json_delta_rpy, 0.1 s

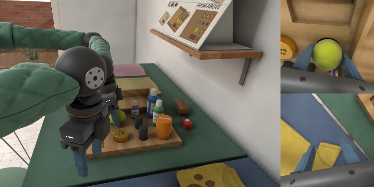R 574 -554 131, 0 0 -100, 50 86 0, 54. L 677 -265 45, 25 -5 -97, 18 98 0, 59. Base. Camera 587 -893 460, 24 86 -44, 97 -25 4

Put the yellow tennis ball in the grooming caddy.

{"left": {"position": {"x": -0.2, "y": -0.1, "z": -2.6}, "grip": 0.50}}
